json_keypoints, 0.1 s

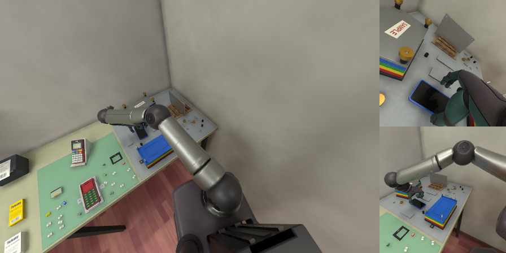R 605 319 902, 0 0 -100, 30 -95 0, 70, tips 14 4 124, 24 89 126, 6 89 125, -10 40 66, -21 40 59. Base. Camera 15 135 1598, 58 -17 -80, -28 -96 0
{"arm": {"points": [604.5, 319.4, 1021.8, 591.3, 362.5, 901.8, 618.3, 276.2, 901.9], "thumb": [14.5, 4.0, 124.3], "index": [24.0, 89.4, 125.7], "middle": [6.2, 89.4, 125.3], "ring": [-10.1, 39.8, 66.3], "little": [-21.1, 39.5, 59.4]}, "base": [0.0, 0.0, 0.000]}

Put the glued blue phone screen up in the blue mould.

{"arm": {"points": [603.7, 319.3, 1021.0, 590.4, 362.1, 900.9, 617.3, 276.0, 901.1], "thumb": [14.6, 4.1, 124.3], "index": [24.0, 89.6, 125.6], "middle": [6.1, 89.3, 125.3], "little": [-20.9, 39.5, 59.5]}, "base": [-0.2, 0.0, 0.000]}
